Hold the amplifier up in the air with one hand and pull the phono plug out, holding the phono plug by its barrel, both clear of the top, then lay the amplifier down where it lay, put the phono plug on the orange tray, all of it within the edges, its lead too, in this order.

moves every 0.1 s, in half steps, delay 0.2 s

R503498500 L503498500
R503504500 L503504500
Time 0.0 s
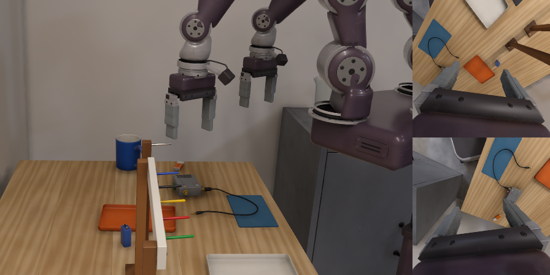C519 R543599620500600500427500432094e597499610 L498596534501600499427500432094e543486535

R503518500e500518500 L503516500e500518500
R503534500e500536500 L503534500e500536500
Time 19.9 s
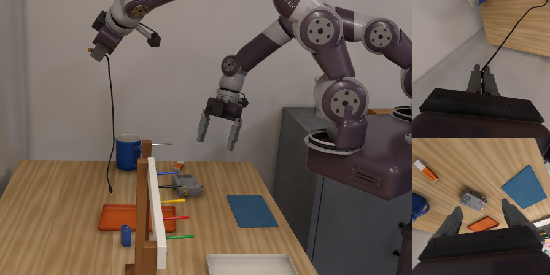C519 R516633620481595476587505451088e581537619 L440564576455566560470552420009e533506537

hold
hold
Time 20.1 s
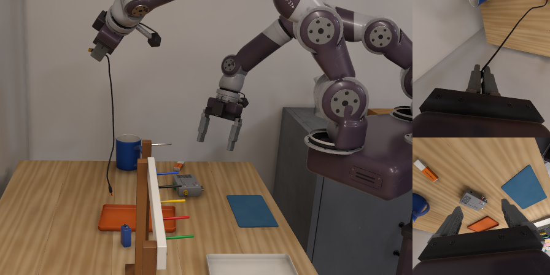C519 R516633620481595476587505451088e581537619 L440564576455566560470552420009e533506537

L504500498
L503502497
L501506496
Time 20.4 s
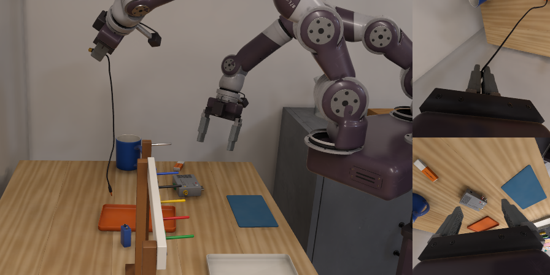C519 R516633620481595476587505451088e581537619 L440564576455566560470552420009e533506537

L501510496
L503512494
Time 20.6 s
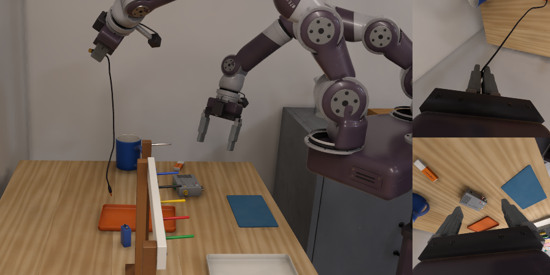C519 R516633620481595476587505451088e581537619 L440564575455566560470552420009e533506537

L501514493
L504520493
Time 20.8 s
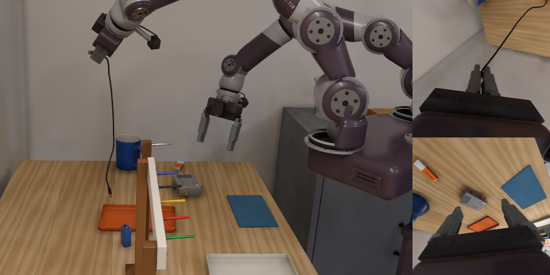C519 R516633620481595476587505451088e581537619 L440566575455566560470552420009e532507537

L508528491
L517536488
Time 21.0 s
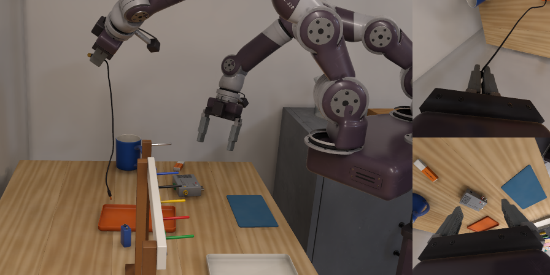C519 R516633620481595476587505451088e581537619 L439567574455566560470552420009e532507537

L525542485
L537546480499500499500
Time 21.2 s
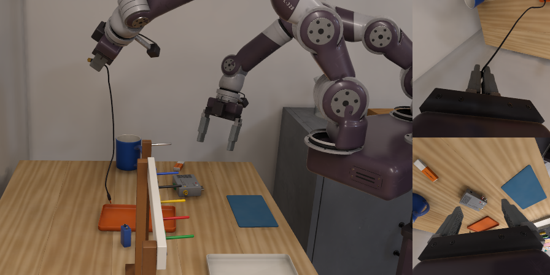C519 R516633620481595476587505451088e581537619 L440571573455566560470552420009e531508536

L547544473497502497500
L555540467496504496500
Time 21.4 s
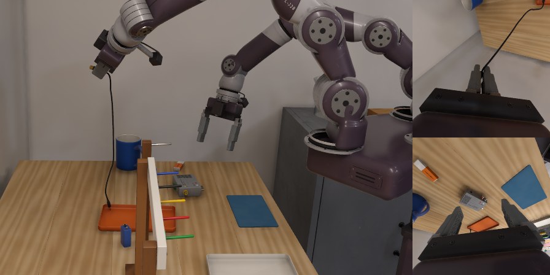C519 R516633620481595476587505451088e581537619 L442575572454565560470552420009e532508536

L561538464496504496500
L565536462496506496500
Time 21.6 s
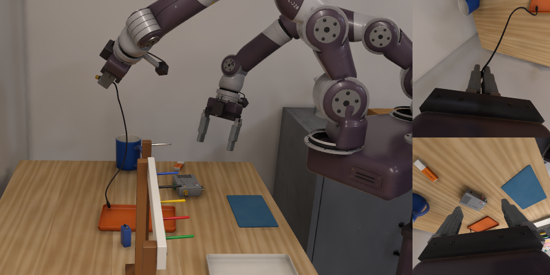C519 R516633620481595476587505451088e581537619 L448581568455566560470552420009e534507534

L566534461495506493500
L566536461495508493500
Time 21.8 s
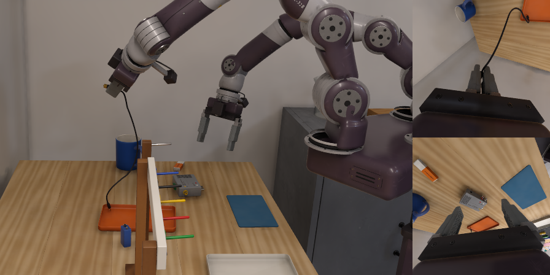C519 R516633620481595476587505451088e581537619 L452584565457567560469551420009e536507533

L565538465494508492500
L557544474494512492500
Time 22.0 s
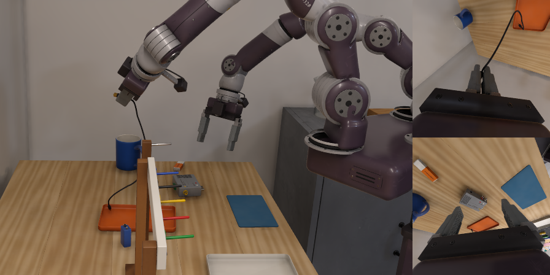C519 R516633620481595476587505451088e581537619 L459588561459569560468551420009e538506531

L546550483494514492500
L530556495491518492500
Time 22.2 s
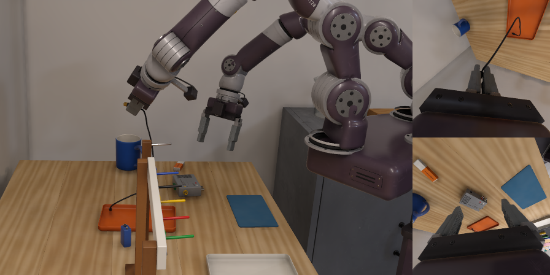C519 R516633620481595476587505451088e581537619 L467593557463571560467550420009e540506529

L514560508491520492500
L496562519493520493500
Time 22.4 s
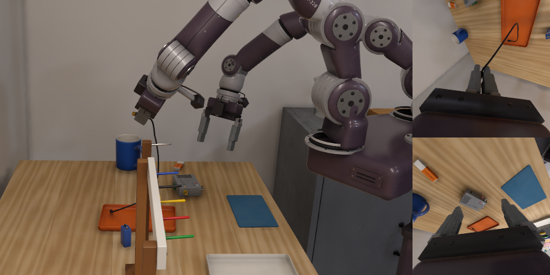C519 R516633620481595476587505451088e581537619 L471599555469574560464549421009e537508528

L481562526493518496500
L469558531493514496500
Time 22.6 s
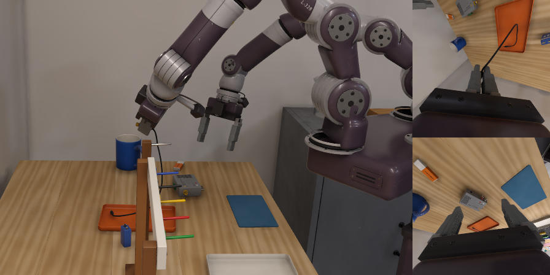C519 R516633620481595476587505451088e581537619 L472605557476576560459548422009e531512528

L460552531494510497500
L454548531494506497500
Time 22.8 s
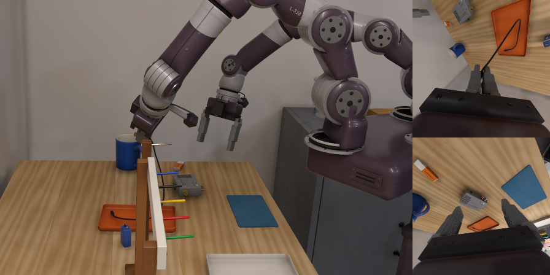C519 R516633620481595476587505451088e581537619 L469612560481578559455547424009e525517530

L453548530496500499500
L454548526497488497500
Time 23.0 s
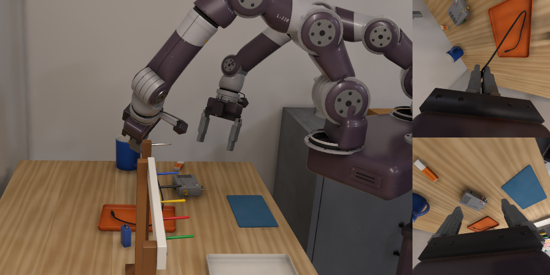C519 R516633620481595476587505451088e581537619 L464618563485580558453546425009e520523532

L457548523497478497500
L461548516496468499500
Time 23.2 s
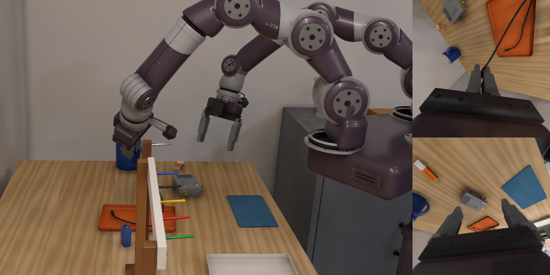C519 R516633620481595476587505451088e581537619 L459624566486581557454546424009e515528534

L466548510496458499500
L473546502497452497500
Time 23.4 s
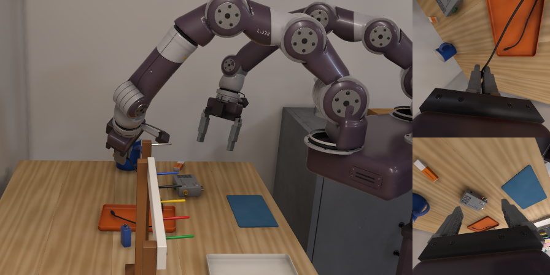C519 R516633620481595476587505451088e581537619 L454629568483582555462545419009e513533536

L477544498497448497500
L483540489494448497500
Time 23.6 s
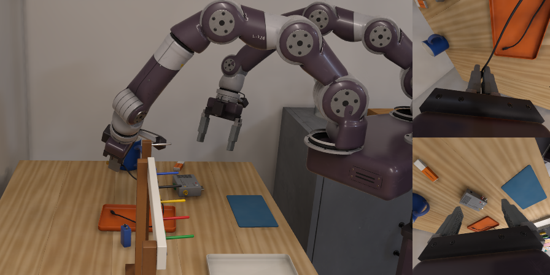C519 R516633620481595476587505451088e581537619 L452633569477583551472545415009e512534537

L490538485493448496500
L498536479494448495500
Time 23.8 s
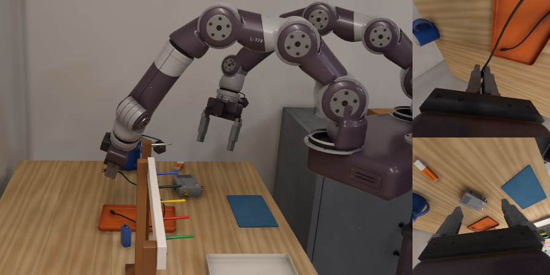C519 R516633620481595476587505451088e581537619 L449639569470584546488544411009e511537539

L503532473496448496500
L506530470494448497500
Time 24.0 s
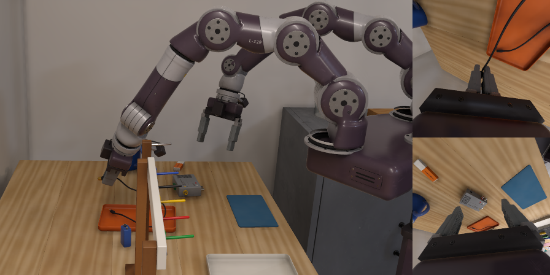C519 R516633620481595476587505451088e581537619 L447644567462586535509542410009e511540543

L510528471493448496500
L513528471493448493500
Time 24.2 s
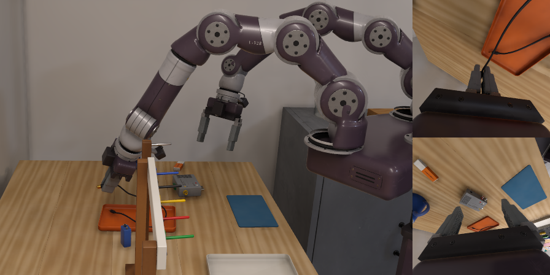C519 R516633620481595476587505451088e581537619 L447648564458587527527540412009e513542544

L514526470494450492500
L520526470494452492500
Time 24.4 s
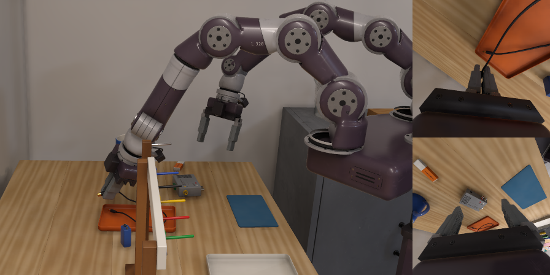C519 R516633620481595476587505451088e581537619 L448651561456588517543537418009e513544546

L524522471495454490500
L526516475495460490500
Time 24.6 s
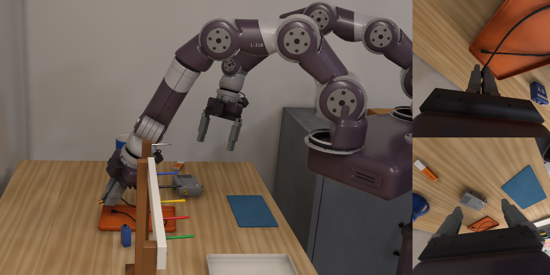C519 R516633620481595476587505451088e581537619 L449654558456590507558534426009e513545548

Re499500501 L523512481497468492500e496506510
L518508487497478494500e500508506
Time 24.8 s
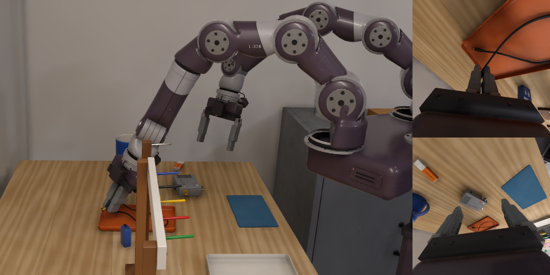C519 R516633620481595476587505451088e581537619 L451657555459591499571531436009e512545549

L514504491498486496500
L508500494499492499500
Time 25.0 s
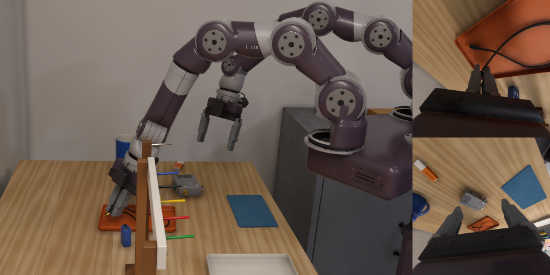C519 R516633620481595476587505451088e581537619 L454658553462592494578528444009e512546550

hold
hold
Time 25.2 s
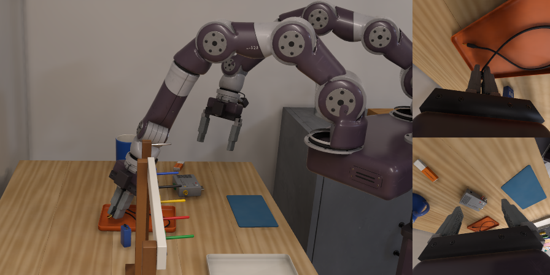C519 R516633620481595476587505451088e581537619 L454659553464593492581527447009e512546550

L504498501
hold
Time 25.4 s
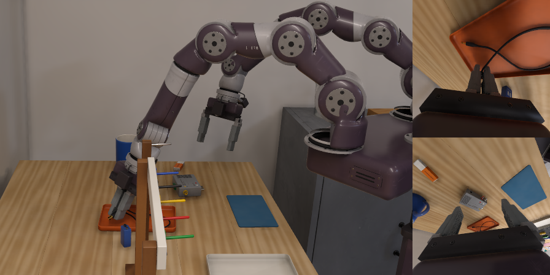C519 R516633620481595476587505451088e581537619 L454659552464593491581527448009e512546550

hold
hold
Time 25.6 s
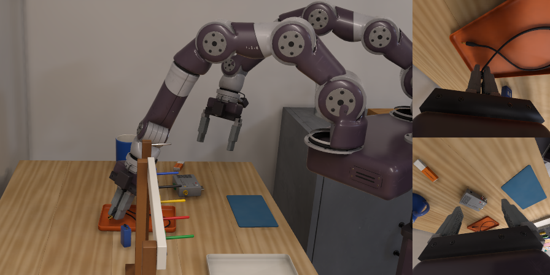C519 R516633620481595476587505451088e581537619 L455659553464593491581527447009e512546550

hold
hold
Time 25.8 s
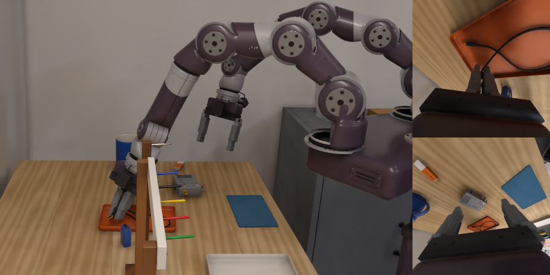C519 R516633620481595476587505451088e581537619 L454659553464593491581527447009e512546550

hold
hold
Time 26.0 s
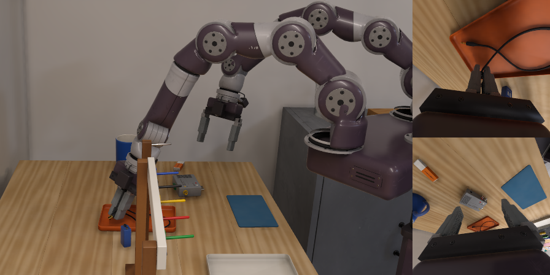C519 R516633620481595476587505451088e581537619 L454659553464593491581527447009e512546550

hold
hold
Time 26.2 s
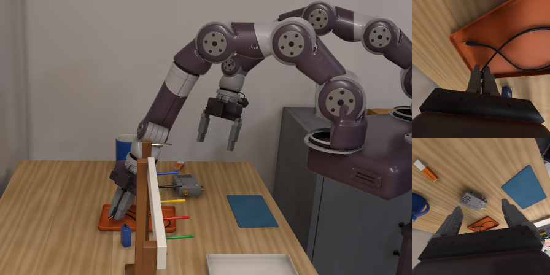C519 R516633620481595476587505451088e581537619 L454659553464593491581527447009e512546550

hold
hold
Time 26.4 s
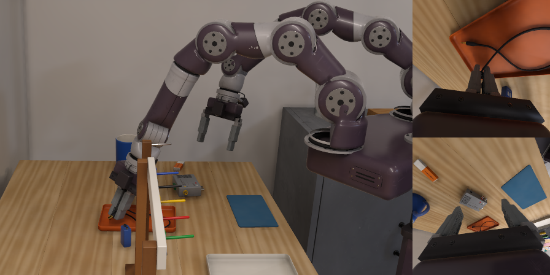C519 R516633620481595476587505451088e581537619 L454659553464593491581527447009e512546550

hold
hold
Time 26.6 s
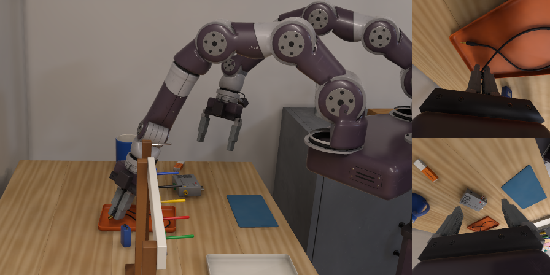C519 R516633620481595476587505451088e581537619 L454659553464593491581527447009e512546550

L503498500
L503502503
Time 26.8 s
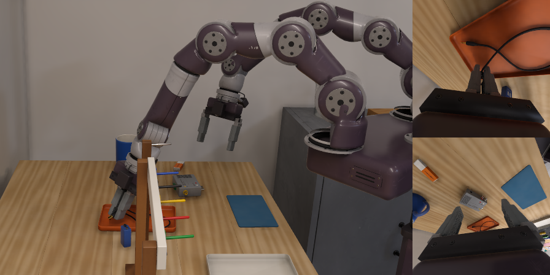C519 R516633620481595476587505451088e581537619 L454659553464593491581527447009e512546550

L503506506
L503508506
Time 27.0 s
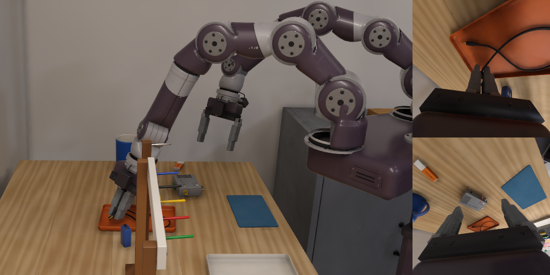C519 R516633620481595476587505451088e581537619 L454659553464593491581527447009e512546550

L503508506
L503508503
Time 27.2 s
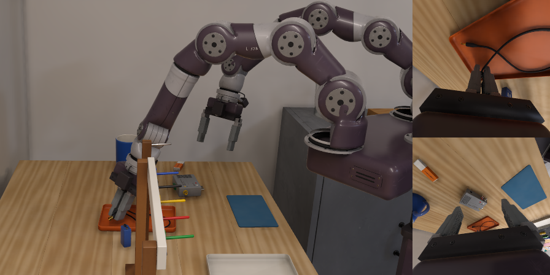C519 R516633620481595476587505451088e581537619 L455660553464593491581527447009e512547550

L503506500
L503506500
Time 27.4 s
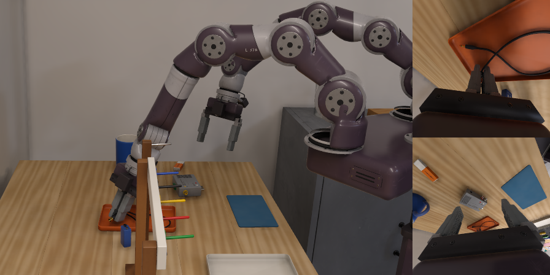C519 R516633620481595476587505451088e581537619 L455661554464593491581527447009e512549551

L503498500
hold
